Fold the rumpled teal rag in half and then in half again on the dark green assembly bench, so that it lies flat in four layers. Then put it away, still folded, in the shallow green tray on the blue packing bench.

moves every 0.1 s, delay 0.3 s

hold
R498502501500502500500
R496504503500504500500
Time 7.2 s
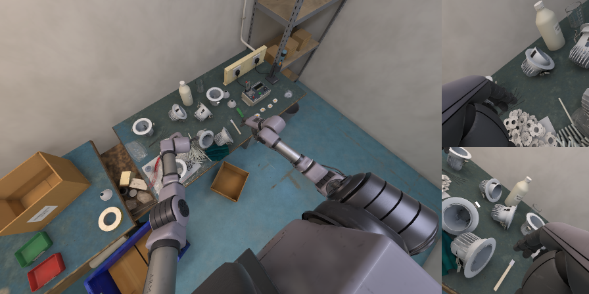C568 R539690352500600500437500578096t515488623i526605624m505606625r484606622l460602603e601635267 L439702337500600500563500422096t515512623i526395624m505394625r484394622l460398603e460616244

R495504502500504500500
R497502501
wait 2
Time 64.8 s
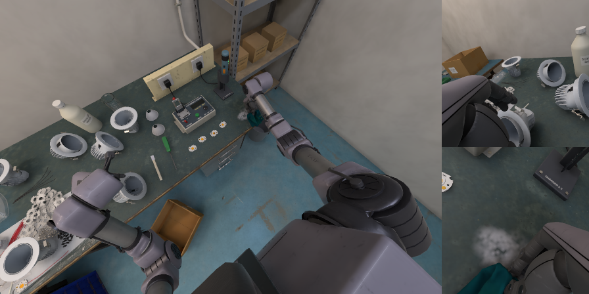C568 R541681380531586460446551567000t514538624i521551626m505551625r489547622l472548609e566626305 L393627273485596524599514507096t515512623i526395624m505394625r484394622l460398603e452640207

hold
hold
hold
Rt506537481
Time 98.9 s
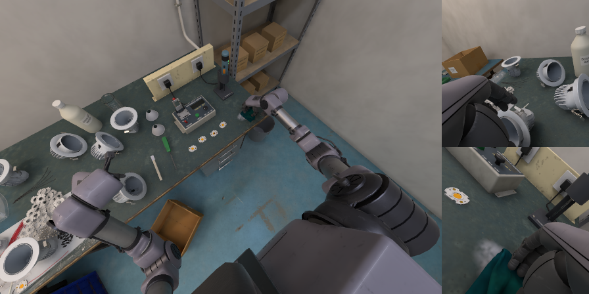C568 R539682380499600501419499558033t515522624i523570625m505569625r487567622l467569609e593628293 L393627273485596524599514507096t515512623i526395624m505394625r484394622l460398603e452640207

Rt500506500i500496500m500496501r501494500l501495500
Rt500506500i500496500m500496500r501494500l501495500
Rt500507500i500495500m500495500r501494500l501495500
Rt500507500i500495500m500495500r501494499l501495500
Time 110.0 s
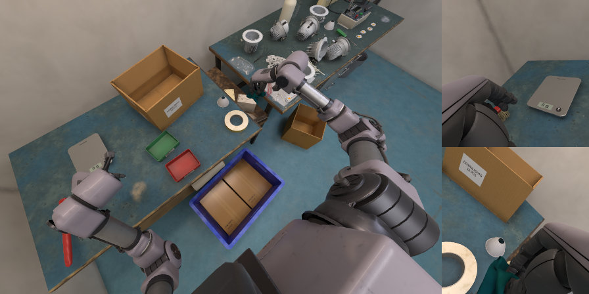C568 R539640379500600500419500558001t515540624i521557626m505555626r489549622l471551610e614604306 L393627273485596524599514507096t515512623i526395624m505394625r484394622l460398603e455640210

B502570501
B502569500
B502566500
B501563500
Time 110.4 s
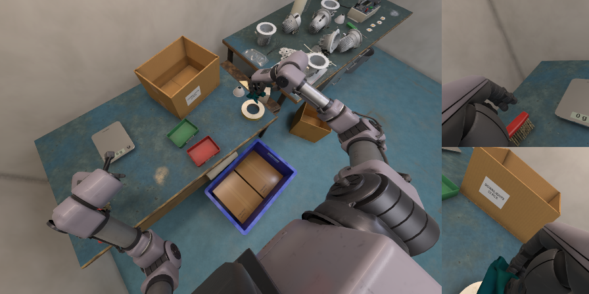C568 R539640379500600500419500558001t515540624i521557626m505555626r489549622l471551610e614604306 L393627273485596524599514507096t515512623i526395624m505394625r484394622l460398603e455640210

B501560500
B501557500
B502554501
B502550501
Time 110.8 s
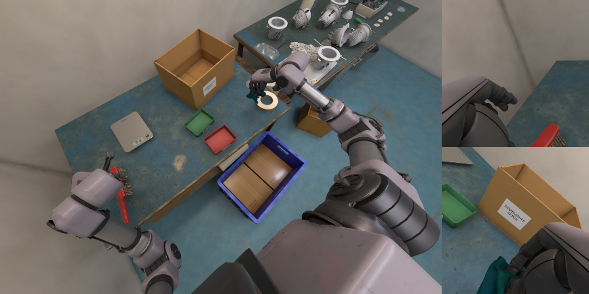C568 R539640379500600500419500558001t515540624i521557626m505555626r489549622l471551610e614604306 L393627273485596524599514507096t515512623i526395624m505394625r484394622l460398603e454640209

B501546500
B501541500
B501537500
B501533500
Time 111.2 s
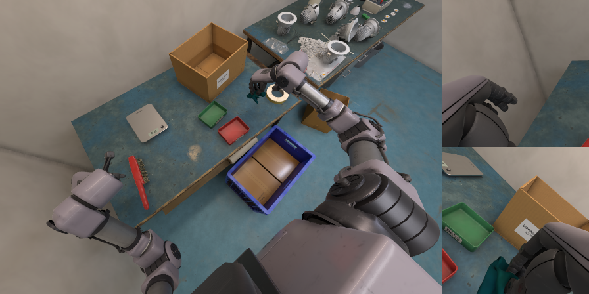C568 R539640379500600500419500558001t515540624i521557626m505555626r489549622l471551610e613604306 L393627273485596524599514507096t515512623i526395624m505394625r484394622l460398603e454640209

B500528500
B500523500
B500518500
B500513500
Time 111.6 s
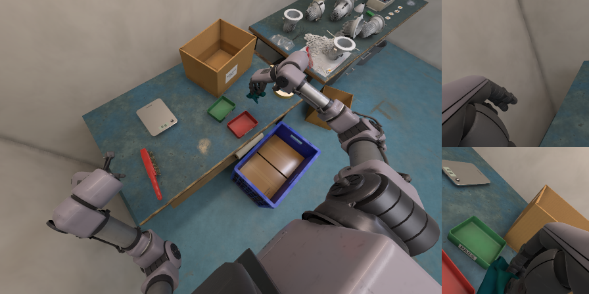C568 R539640379500600500419500558001t515540624i521557626m505555626r489549622l471551610e613604305 L393627273485596524599514507096t515512623i526395624m505394625r484394622l460398603e453640208

B500509500
hold
hold
hold
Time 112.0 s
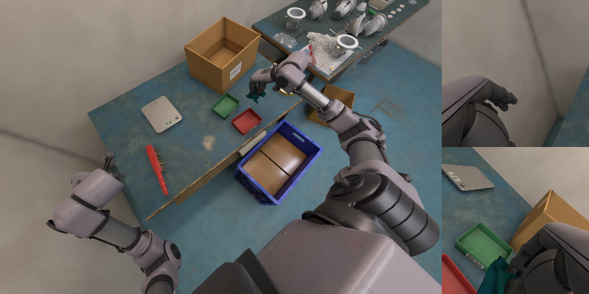C568 R539640379500600500419500558001t515540624i521557626m505555626r489549622l471551610e612604304 L393627273485596524599514507096t515512623i526395624m505394625r484394622l460398603e452640208

hold
hold
R491506502
R483511505500501500500
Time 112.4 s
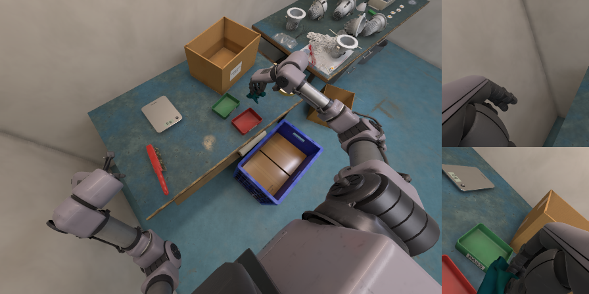C568 R539640379500600500419500558001t515540624i521557626m505555626r489549622l471551610e611604304 L393627273485596524599514507096t515512623i526395624m505394625r484394622l460398603e452640207

R473516507500502500500
R468520508500502500500
R465522508500502500500
R464522509500502499500
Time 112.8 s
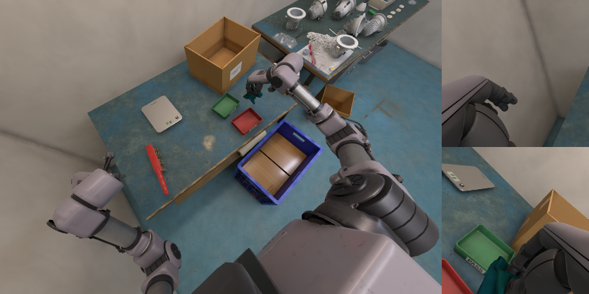C568 R535643381500600500419500559001t515540624i521557626m505555626r489549622l471551610e605611304 L393627273485596524599514507096t515512623i526395624m505394625r484394622l460398603e452640207

R462523509500502499500
R462523509501502500500
R465526509501502500500
R469529508500502500500
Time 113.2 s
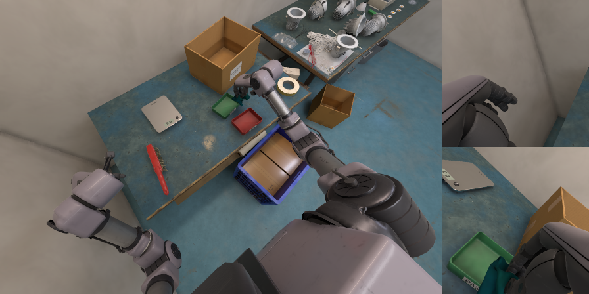C568 R520652384500600500421500562001t515540624i521557626m505555626r489549622l471551610e580625303 L393627273485596524599514507096t515512623i526395624m505394625r484394622l460398603e452640207

R479534506
R488537504
R496536501
R499531500501501500500
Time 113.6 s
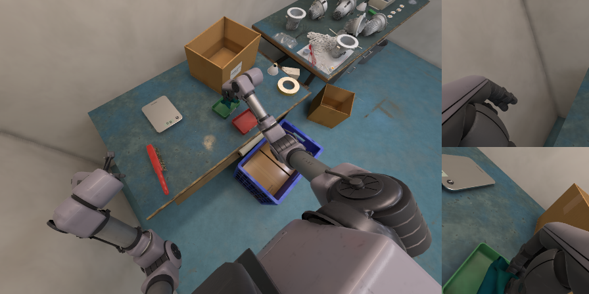C568 R505664388499600499423500564001t515540624i521557626m505555626r489549622l471551610e560629302 L393627273485596524599514507096t515512623i526395624m505394625r484394622l460398603e452640207

R501524500
R501516500
R501508500
R500503500
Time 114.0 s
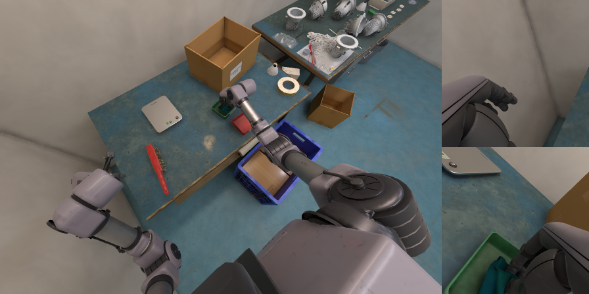C568 R503678388500600500423500564001t515540624i521557626m505555626r489549622l471551610e554630300 L393627273485596524599514507096t515512623i526395624m505394625r484394622l460398603e452640207

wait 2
Rt505535481
R500501500t504524488i499488494m500495496r499506500l499505500
Rt501501497i500503498m500507499r499514501l498510501
Rt500484501i501513500m500515500r498517500l496518500
Rt500480501i501514500m500515500r498518500l497514500
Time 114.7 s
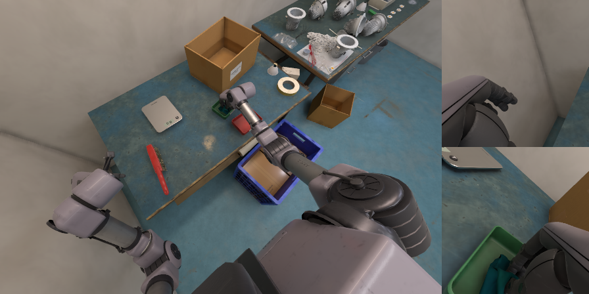C568 R503681388499600500423500564001t515540624i521557626m505555626r489549622l471551610e554631299 L393627273485596524599514507096t515512623i526395624m505394625r484394622l460398603e452640207

Rt500479501i501513500m500512500r499511499l498508499
Rt500491500i501508500m500508500l499506499
Rt500499500m500502500l499504500
Ri500499500m500499500
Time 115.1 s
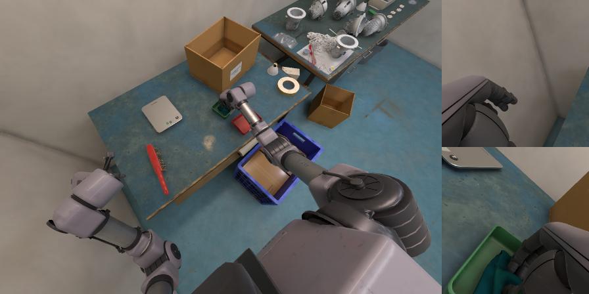C568 R503681388500600500423500564023t515529624i522567625m505568625r488566622l468567610e554631300 L393627273485596524599514507096t515512623i526395624m505394625r484394622l460398603e452640207

R499500501t500509499m500499500r500498500l500499500
Rt501517496i500494499m500497499
R499500501t502524493i499490498m500495499r500498500
Rt502517495r500498500l500498500
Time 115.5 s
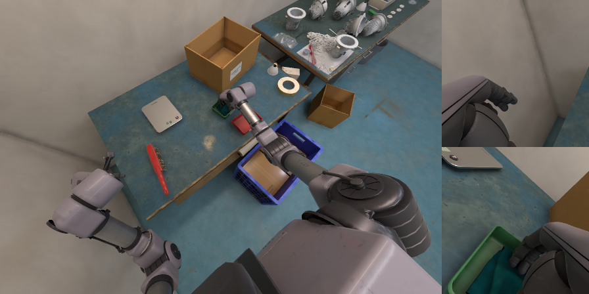C568 R503681388500600500423500564038t515521624i523574625m505574625r487572621l467572609e554631300 L393627273485596524599514507096t515512623i526395624m505394625r484394622l460398603e452640207

R499499500t501505499i500496500r500497500l501497500
Rt499496503i500500501r500496500l501496500
R499500501t499493503i500501501m500500501
R499499501t499493503i500502501r500497500l501497500
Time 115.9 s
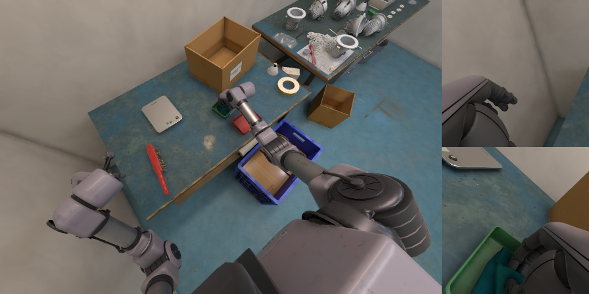C568 R503681389499600500423500564010t516542619i522566623m505569624r487569621l467570609e553630300 L393627273485596524599514507096t515512623i526395624m505394625r484394622l460398603e452640207

R500490500m500499501
R500479500t500496501r500498500
R502467500t500497501l500499500
R504458499t500490501i500502500m500502500r499506500l499505500
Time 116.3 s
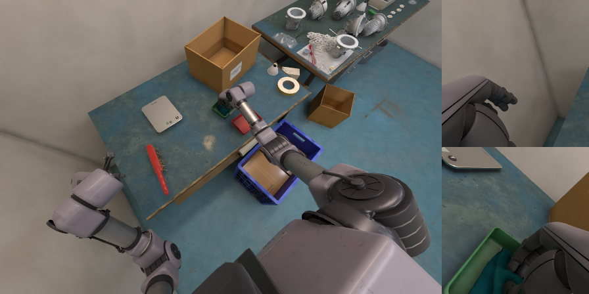C568 R503680389500600500423500564016t516537622i522566625m505568625r488565621l468566609e553630300 L393627273485596524599514507096t515512623i526395624m505394625r484394622l460398603e452640207

R511452496t499489501i500504500m500504500r499508500l498507500
R518453493
R524458492
R525462492t500498500
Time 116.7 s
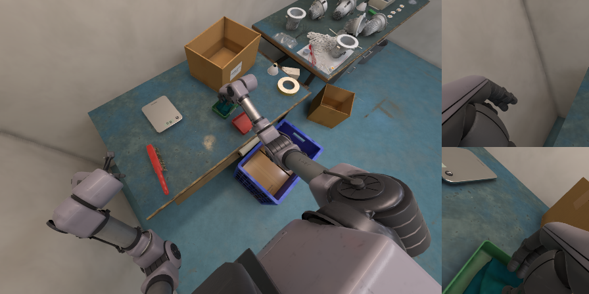C568 R503667389499600500423499564021t515531624i522568625m505568625r488565621l468566609e555630301 L393627273485596524599514507096t515512623i526395624m505394625r484394622l460398603e452640207

R521470492
R515478494
R508489496
hold
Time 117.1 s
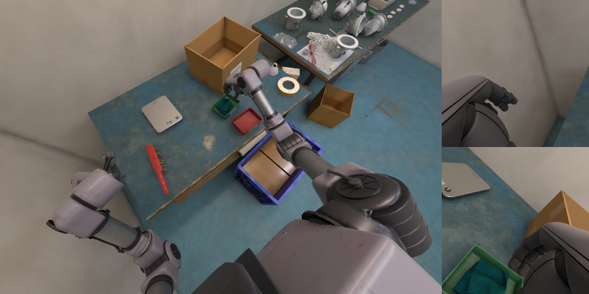C568 R512649386500600501424499564034t515523624i523571625m505571625r487572621l467572609e568628304 L393627273485596524599514507096t515512623i526395624m505394625r484394622l460398603e452640207

hold
hold
R495507504t500501500i500499500m500499500r500499500l500498500
R491514508t500505500i500496500m500496500r500495500l501495500
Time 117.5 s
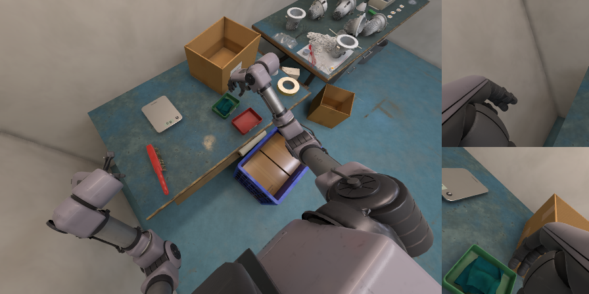C568 R516643384500600500423500564034t515522624i523571625m505571625r487572621l467572609e574626305 L393627273485596524599514507096t515512623i526395624m505394625r484394622l460398603e452640207

R488518509
R487520509t500504500i500496500m500496500r500495500l501495500
R487521509500499499500t500504500i500496500m500496500r500495500l501495500
R488520509i500496500m500496500r500495500
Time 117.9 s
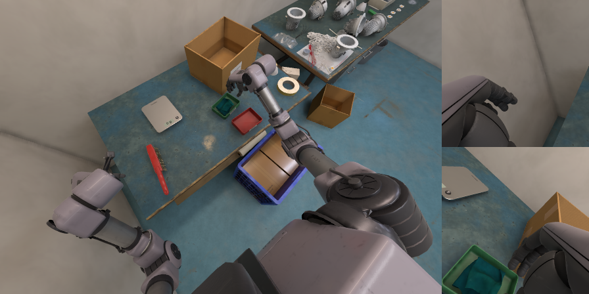C568 R514647386499600500423500564029t515525624i522569625m505569625r487569621l467569609e570626305 L393627273485596524599514507096t515512623i526395624m505394625r484394622l460398603e452640207

R488520509t500503500i500496500m500496500r500495500l501495500
R490521508t500503500i500496500m500496500r500495500l501495500
R493522506t500504500i500496500m500496500r500495500
R496524504t500504500i500496500m500495500r500496500l501497500
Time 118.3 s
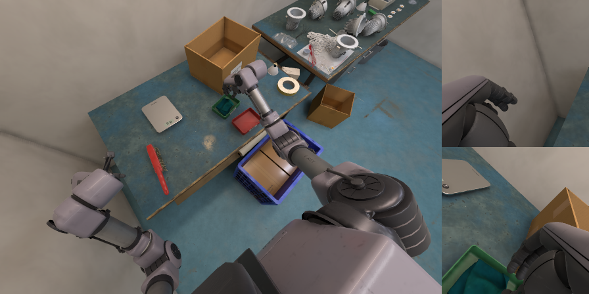C568 R508656390500600499423501564020t515529624i522564625m505564625r488563621l469563609e562627305 L393627273485596524599514507096t515512623i526395624m505394625r484394622l460398603e452640207

R498524501t500504500i500496500m500495500
R499522500t500504500i500496500
R500518500t500503499i500498499m500499499
R501514500t501514495i499493497m500497498
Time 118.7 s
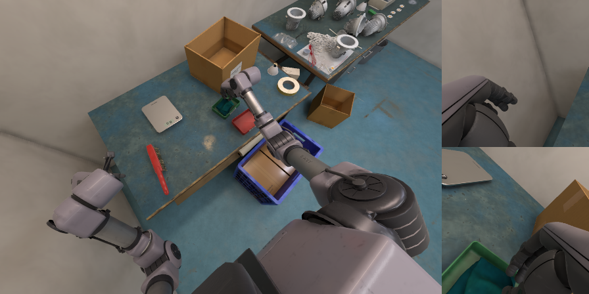C568 R506666392500600499423501564011t515533624i522560625m505559625r488557622l470558609e556627305 L393627273485596524599514507096t515512623i526395624m505394625r484394622l460398603e452640207

R501512500t500501500i500499500m500500501
R501513499t501507498i500497499m500498500
R500512499t502515493i499492497m500496498r500495500l501495500
R501512499t500496502i500502501m500501500r500499500l500499500
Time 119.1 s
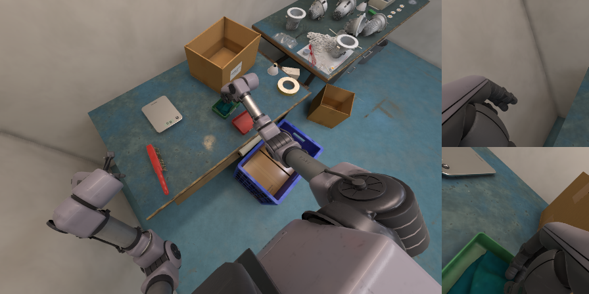C568 R506673392500600500423500564000t515542622i521554624m505555624r488557621l470558609e555628303 L393627273485596524599514507096t515512623i526395624m505394625r484394622l460398603e452640207

R501511499t500499500i500501500m500500501r500498500l500498500
R501511499t502508497i500495498m500498500r500497500l500498500
R501509499t500496502i500501501m500501501r500502500l500502500
R501506499
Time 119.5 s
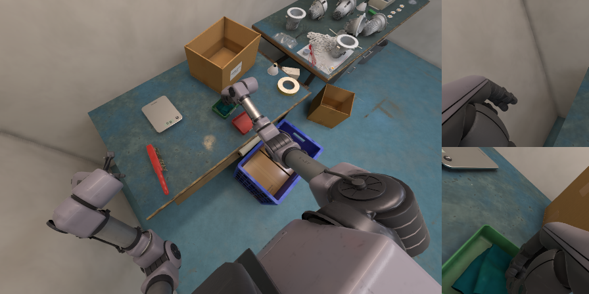C568 R506678392500600500423500564000t515543622i521555624m505554624r489555622l470555609e554628303 L393627273485596524599514507096t515512623i526395624m505394625r484394622l460398603e452640207

R500503500
hold
Rt500497500i500502500m500502500
hold
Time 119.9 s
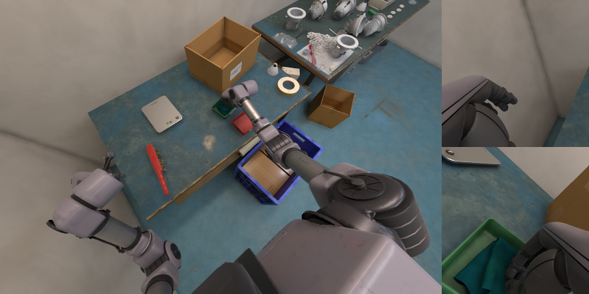C568 R506681391500600500423500564000t515540624i521555625m505555625r488556621l470557609e554629302 L393627273485596524599514507096t515512623i526395624m505394625r484394622l460398603e452640207

Rt499497500
Rt499496501i500503501m500502501
R500500499t499494501i500506501m500504501r500503500l499503500
R500492499t500489501i501510501m500509501r499506500l499506500
R501483500t500486500i501514500m500513500r499509500l498509500
R501472501t500488500i501512500m500512500r499510500l498510500
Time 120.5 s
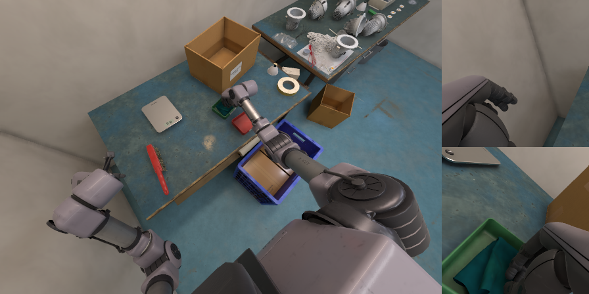C568 R506681392500600500423500564002t515538624i521555625m505556625r488556621l470558609e554629302 L393627273485596524599514507096t515512623i526395624m505394625r484394622l460398603e452640207

R501465500t500491500i501509500m500509500r499510500l498509500
R504462497t500492500i501508500m500508500r499511500l498511500
R509463493m500506500r499509500
R514465489
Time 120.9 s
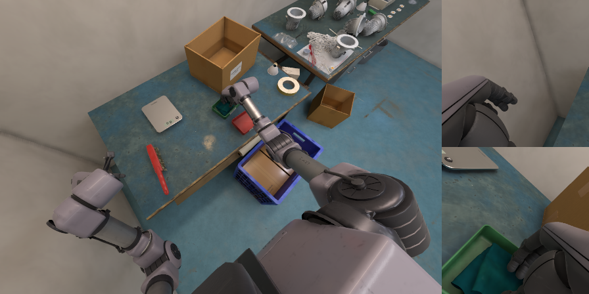C568 R506675391500600500423500564029t515525624i522569625m505568625r488565621l468567609e556629303 L393627273485596524599514507096t515512623i526395624m505394625r484394622l460398603e452640207

R517467487
R518469487
R518471487
R515476489
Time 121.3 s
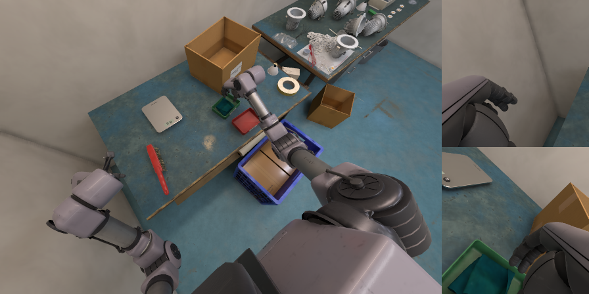C568 R510659389500600500423500564044t515517624i523577625m505577625r487577621l466577609e563628303 L393627273485596524599514507096t515512623i526395624m505394625r484394622l460398603e452640207

R511482492
R506490495
hold
hold
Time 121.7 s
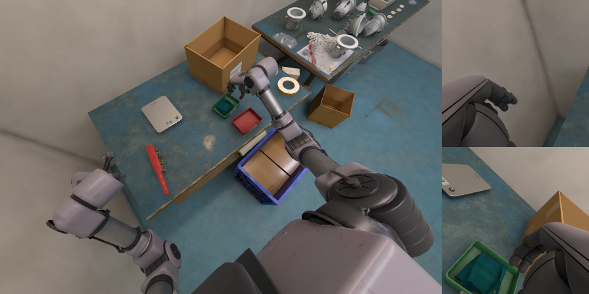C568 R517647384500600500423500564045t515517624i523577625m505577625r487577621l466577609e575627303 L393627273485596524599514507096t515512623i526395624m505394625r484394622l460398603e452640207

hold
hold
hold
hold
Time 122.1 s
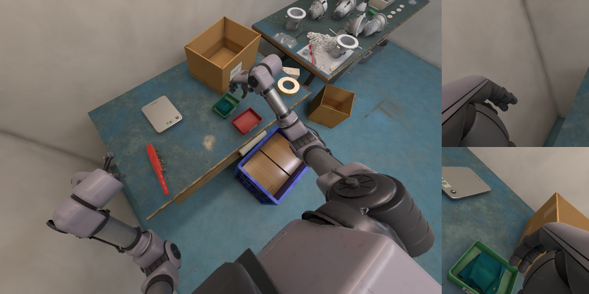C568 R519644382500600500423500564045t515517624i523577625m505577625r487577621l466577609e578625304 L393627273485596524599514507096t515512623i526395624m505394625r484394622l460398603e452640207

hold
hold
hold
hold
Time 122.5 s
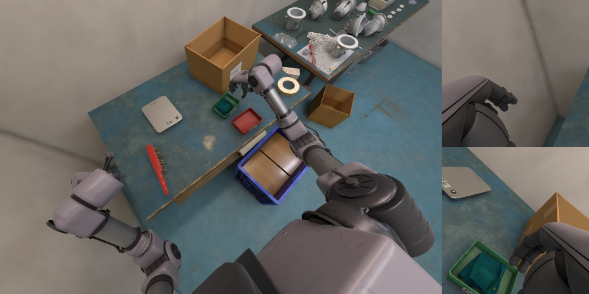C568 R519644382500600500423500564045t515517624i523577625m505577625r487577621l466577609e578625304 L393627273485596524599514507096t515512623i526395624m505394625r484394622l460398603e452640207

hold
hold
hold
hold
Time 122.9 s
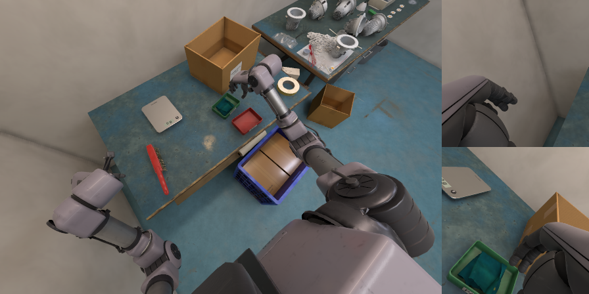C568 R519644382500600500423500564045t515517624i523577625m505577625r487577621l466577609e578625304 L393627273485596524599514507096t515512623i526395624m505394625r484394622l460398603e452640207

done
